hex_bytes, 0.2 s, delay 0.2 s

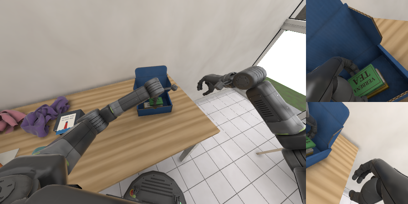R 275 394 432, -7 98 17, -37 -18 91, 24, tips 15 28 125, 24 67 126, 6 66 126, -10 40 66, -22 39 60. L -1 490 447, -1 100 -1, 15 -1 -99, 53, tips 15 -11 124, 24 -79 125, 6 -79 125, -10 -42 56, -22 -42 51. Base. Head 10 45. Camera 1357, -1 75 67, 100 1 0

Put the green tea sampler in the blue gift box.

800800800800800800C008008008008008008008008008008008008008008008007FE8038098008008009B0800800800800800800800800800800800800800800800800800800800800
